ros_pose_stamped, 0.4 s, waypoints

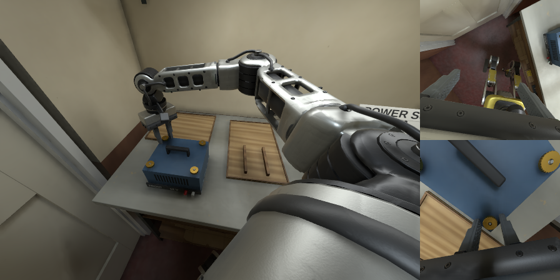R 516 -204 100, -1 0 -100, -4 100 0, 35. L 282 192 366, 0 0 -100, 0 -100 0, 110. Base. Head -42 42. Camera 102 -57 451, 55 -50 -67, -67 -74 0
right_pose: {position: {x: 0.5158, y: -0.2042, z: 0.1004}, orientation: {x: 0.020, y: -1.000, z: 0.001, w: 0.004}}
right_gripper: {position: 0.0346}
left_pose: {position: {x: 0.2825, y: 0.1922, z: 0.3663}, orientation: {x: 1.000, y: 0.000, z: 0.000, w: 0.000}}
left_gripper: {position: 0.1100}
base: {forward: 0.0000, left: 0.0000, turn_left: 0.000}
head: {pan: -0.741, tilt: 0.730}

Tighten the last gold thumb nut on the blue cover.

right_pose: {position: {x: 0.5157, y: -0.2040, z: 0.1002}, orientation: {x: 0.040, y: -0.999, z: 0.002, w: 0.004}}
right_gripper: {position: 0.0042}
left_pose: {position: {x: 0.2824, y: 0.1922, z: 0.3664}, orientation: {x: 1.000, y: 0.000, z: 0.000, w: 0.000}}
